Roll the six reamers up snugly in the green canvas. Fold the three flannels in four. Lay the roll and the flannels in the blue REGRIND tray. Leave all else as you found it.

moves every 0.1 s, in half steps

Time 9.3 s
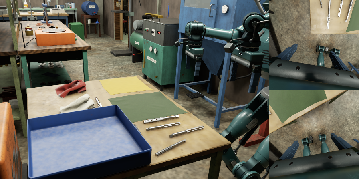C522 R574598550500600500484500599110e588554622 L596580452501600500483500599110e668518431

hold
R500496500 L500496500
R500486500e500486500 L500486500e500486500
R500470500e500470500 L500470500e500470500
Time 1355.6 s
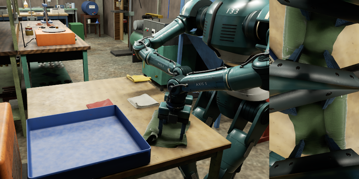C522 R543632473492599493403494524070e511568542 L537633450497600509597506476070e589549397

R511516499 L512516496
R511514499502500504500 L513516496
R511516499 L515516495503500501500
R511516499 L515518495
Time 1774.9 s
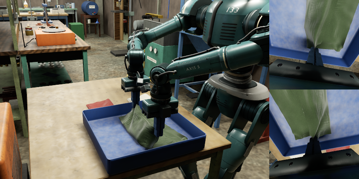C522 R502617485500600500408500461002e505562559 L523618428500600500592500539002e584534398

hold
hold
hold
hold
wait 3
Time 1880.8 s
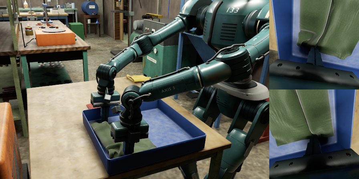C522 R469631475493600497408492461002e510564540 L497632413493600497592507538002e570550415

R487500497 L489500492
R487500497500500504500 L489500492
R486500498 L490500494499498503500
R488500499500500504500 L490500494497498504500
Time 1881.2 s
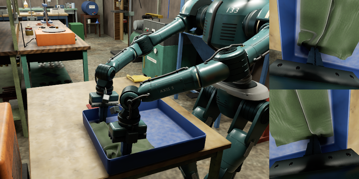C522 R467631474491600496408490461002e510563539 L495632412492600496592509539002e569551416

R490500498 L492500493
R491500500 L495500494
hold
L498500496
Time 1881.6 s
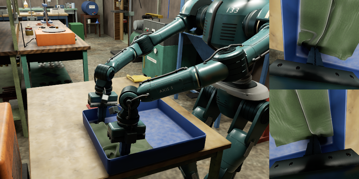C522 R466631474490599496409489461002e511563538 L493632412491599496592510539002e568551417

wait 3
L498500496
R495500503 L497500495499500503500
R494500501499502503500 L496500496
R493500499
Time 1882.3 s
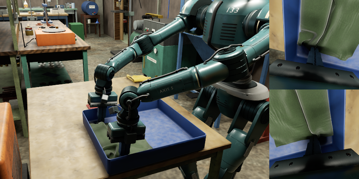C522 R466631473490599495408489461002e510563538 L493632411490599496592511539002e568551417

R492500502499500503500 L496500496498500501500
R491500500 L495500494497500504500
R491500500500500504500 L495500494
R493500499 L495500494
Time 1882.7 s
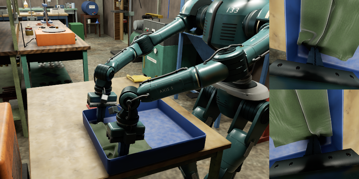C522 R465631473488599494409487461002e511563538 L492632411489599495591513539002e568551417

R492500502 L495500494499500503500
R492500502499502503500 L496500496497500504500
R491500500 L495500494
L495500494
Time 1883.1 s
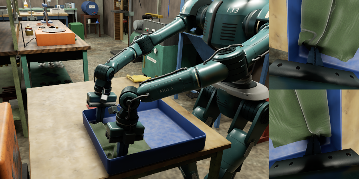C522 R464631473487599494409486462002e511563538 L491632411487599494591514538002e568551417

R491500500502500504500 L495500494498500501500
R491500500500500504500 L496500496497500504500
R492500502 L495500494
R492500502 L495500494
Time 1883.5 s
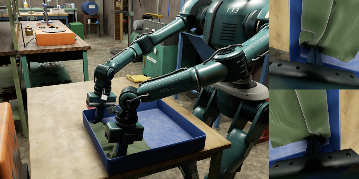C522 R463631472486599493409485461002e511563538 L490632410486599494591516538002e568551417

R489500501500502504500 L495500494499498503500
R489500501 L495500494
R490500503 L495500494497500504500
R490500503500500504500 L495500494
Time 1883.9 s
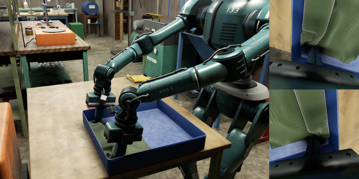C522 R463631472485599493409483462002e511563537 L489632410484599494591517538002e568551417

R489500501 L495500494
L495500494
R490500503 L495500494497500504500
R490500503500502504500 L496500493
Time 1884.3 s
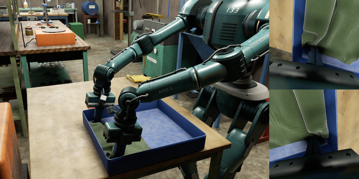C522 R462631472483598493410482461002e511563537 L488632410482598493591519538002e568551418

hold
R492500502 L496500493
hold
hold
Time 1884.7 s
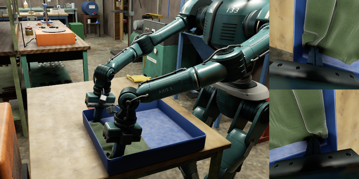C522 R461631471482598492410481462002e511563537 L488632410482598493591519538002e567552418

hold
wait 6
R493500504
L499500494498498501500
R490500503 L496500493
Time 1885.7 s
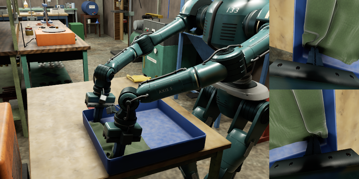C522 R461631471482598492410481462002e511563537 L488632410482598493590519538002e568552418

R489500501499500503500 L496500491496500502500
R489500501500500504500 L496500491496500502500
L496500491497498504500
R490500503500502504500
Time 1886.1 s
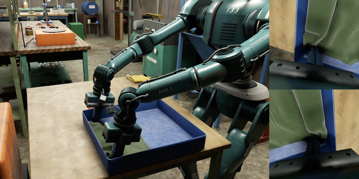C522 R461631471481598492410479461002e511563537 L487632409480598492590521538002e567552418

L496502491
R488502504 L496500491496500502500
R489502501 L496500493
R489500501500500504500 L496500491497498504500
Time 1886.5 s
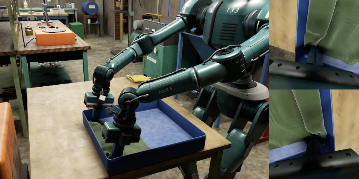C522 R460631471480598491410479462002e511563537 L487632409479597491590522538002e567552418

hold
R488502504500502504500 L496500491
L496500491496500502500
R490502503 L496502491
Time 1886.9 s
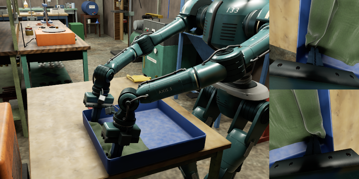C522 R459631471479597490410477462002e511563537 L486632408478597491590524538002e567552418

R489502501500500504500 L496500493496498502500
R487502502 L496502493
L496502491
R488502504500502504500 L496502491499500503500
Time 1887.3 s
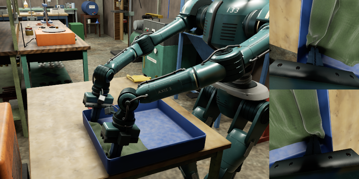C522 R458631470478597490411475462002e511563537 L485631408477597490589525538002e567552419

L497502490
R488502504 L497502490496498502500
hold
hold
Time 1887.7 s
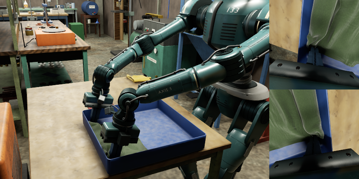C522 R458631470477597489411475462002e511563537 L485631408476597490589526538002e567552419

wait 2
L500502491
hold
R492502506 L502502490
R495502507503502501500 L503502492499500498500
R496502509 L504502491
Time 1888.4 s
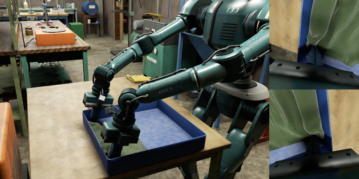C522 R458631470477597490411475462002e511563537 L485631408477597490589525538002e567552419

R496502509504502498500 L505502493500498496500
R497502508 L507502492
R497502508 L505502493
R497502508502502499500 L505500493499500498500
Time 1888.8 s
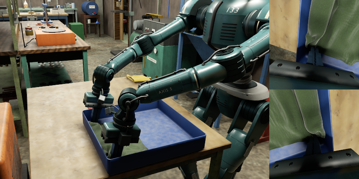C522 R459631471478597491411476462002e511563537 L486632408478597491589523538002e567552418

R500502509504502498500 L505500493500500496500
R500502509504502498500e496492500 L505502493
R499502507 L506502495498498496500
R499502507504502498500 L506500495
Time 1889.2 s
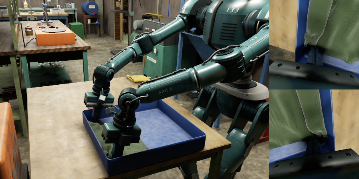C522 R460631471480598492410478462002e510562537 L487632408481598492590521538002e567552418

R500502509 L506500495500498496500
R500502509504500498500 L505500493
R500502509 L506500495501500497500
R500502509504502498500 L506500495
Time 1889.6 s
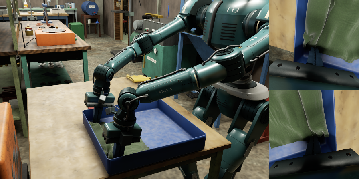C522 R461631472482598493410481462002e510562537 L488632408483598493590519538002e567552418

R500502509503502496500 L506502495498500496500
R500502509 L506502495498498496500
R500502509504500498500 L507500496500498496500
R502502508504500498500 L508500494500500496500
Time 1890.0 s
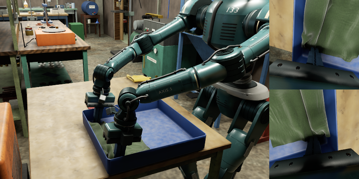C522 R462631473484599493409483462002e510562537 L489632409485599494591517539002e567552418

R502502508504502498500 L506502495
R500502509504502498500 L506502495498500496500
hold
R497502508
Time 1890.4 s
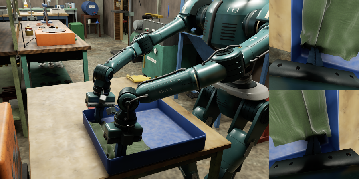C522 R462631473486599494409485462002e510562537 L490632409486599494591515538002e567552419

L504502494499498498500
hold
hold
hold
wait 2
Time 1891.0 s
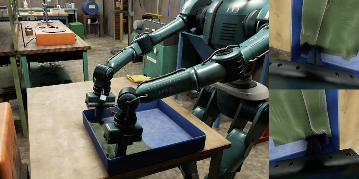C522 R462631473486599494409485462002e510562537 L490632409487599495591514539002e567552419

R495502507502500499500
L501500493
R496502509
R494502510 L500500496
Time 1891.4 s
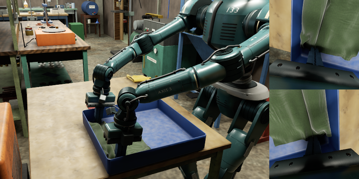C522 R462631473487599494409485461002e510562537 L490632409487599495591514539002e567552419

hold
L499500494496500502500
hold
R494502505 L499500489
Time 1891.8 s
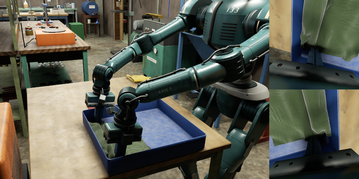C522 R462631473487599494409485461002e510562537 L489632409486599494591515538002e567552419

R493502504 Le496494502
R492502502 L501502488
R494502501502500504500 L500500487496498502500
L498500487
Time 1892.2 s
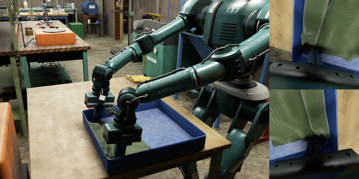C522 R462631472486599494409484461002e511562536 L489632409485599494591516539002e567551419

R494502505501502502500
R492502506501502502500 L498500492498500501500
R491502509 L497500495
R489502510502500504500 L497500495
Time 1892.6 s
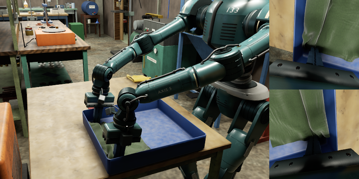C522 R461631472485599493409484461002e511562536 L488632408484599494591517538002e567551419

R489502510 L496500496496498502500
R491504509502502504500
R490502507 L498500492496500502500
R492502506502502504500 L497500490
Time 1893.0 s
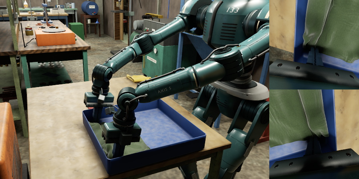C522 R460631473484598493409483462002e511562537 L488632409483598493591518538002e566551420

R493504504 L498500487
R492504502502500504500 L500500487496498502500
R494504501 L499500485
R494504501500500504500 L499500485
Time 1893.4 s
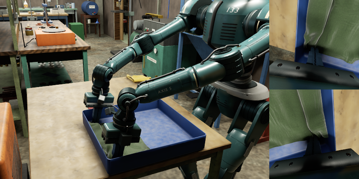C522 R460631472483598493410481461002e511562536 L487632408482598492590519538002e567552419

R493504504 L500500487496500502500
R492504506 L499500489
R490504507 L497500490
L498502492498498501500
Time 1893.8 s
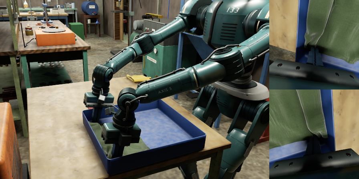C522 R460631471482598492410480461002e511562536 L487632408481598492590521538002e567552419

R488504508502502504500 L498502492
hold
L498500492
R491504509
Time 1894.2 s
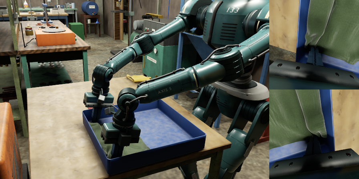C522 R459631471481598492410480461002e511562536 L486632408481598492590521538002e566552420

hold
hold
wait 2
R494504510503502501500 L503502492
R496504511 L505502493496498497500
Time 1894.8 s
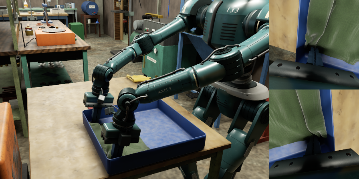C522 R460631472482598492410480462002e511562537 L486632408481598492590521538002e566552420

R498504510504502500500 L506500495
R498504510 L506500495498500496500
R498502510504502498500 L505502493
R500502509 L504502496498498496500
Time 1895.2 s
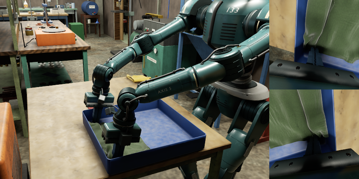C522 R460631472483598493409481462002e511562537 L487632408483598492590519538002e567552419

R499502507504502498500 L506500495498498496500
R499502507 L506500495
R499502507504500498500 L504500496501500497500
R501502506 L504500496
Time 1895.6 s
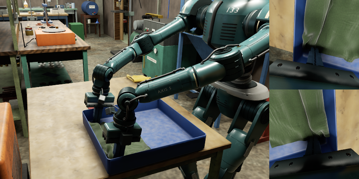C522 R461631472484599494409483462002e511562537 L488632409484599493591517538002e567551419

R500502504 L504500498498498496500
R501502502502502499500 L502500499
R503502501 L501500502
R502502499502500499500 L501500502
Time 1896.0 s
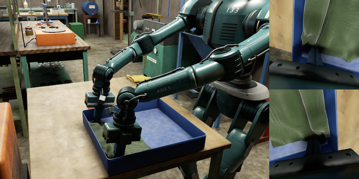C522 R462631472485599494409484462002e511562536 L489632409486599492591516539002e566551420

L500500500500500500500
R502502499 L500500500
hold
hold
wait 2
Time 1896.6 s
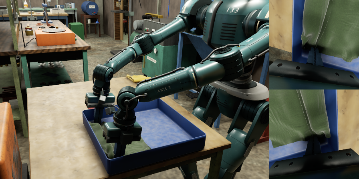C522 R462631472485599495409484462002e511562536 L489632410486599492591516539002e566551419

R498502501500500500510 L500500500500500500510
hold
R500502500
hold
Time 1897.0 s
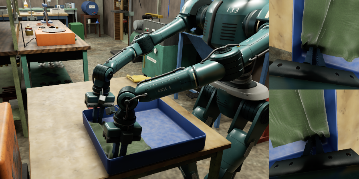C522 R462631472485599495409484462011e511562536 L489631409486599492591516539012e566551419

hold
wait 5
R502500499502500499500 L499498503
R504496500 L501494502501500497500
R508490498499500498500 L504488503503500496500
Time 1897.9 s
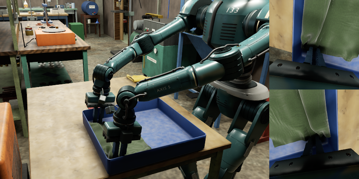C522 R462631472486599496409485462012e511562536 L489631410486599493591515539012e566551419

R510482497498500496500 L504482507504502498500
R512478496 L504478504
R509476496501498497500 L505476502501500497500
R506476499 L506476504
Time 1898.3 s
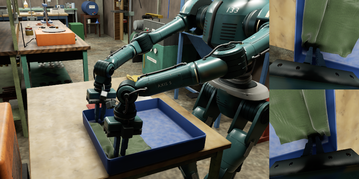C522 R464627472488599495409487461012e510561538 L490627411488599494591513539012e567549417

R506474499 L504476504502500499500
R507474501502500499500 L505476502502500499500
R506476499 L505478502e504480489
R504484500 L503484501
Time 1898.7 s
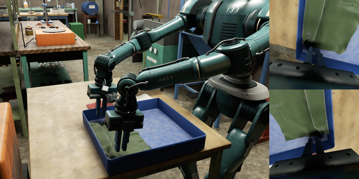C522 R466621472488599496409488461012e508559539 L491621411489599495591512539012e569545414

R503492501499502498500 L502490499
L503496501
L500498500
hold
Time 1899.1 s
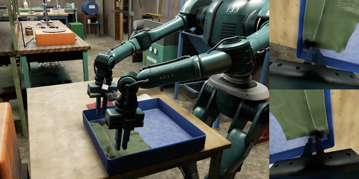C522 R466620472489599496408488462012e508559539 L491620411489599495591512539012e569544413

hold
R503500501500498500524 L504500503501500497524
R507498501502498499500 L509500504
R516500505503500496500 L518500509501500497500
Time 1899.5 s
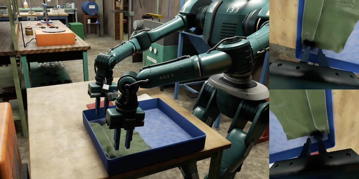C522 R467620472489599496409488461021e508559540 L492620412490599496592511539026e569544413

R526500507502500495500 L527500513500500496500
R532500511502500495500 L536500518502500495500
R536498509502500495500 L538498521504500494500
R536498509502500495500 L538498519504500494500
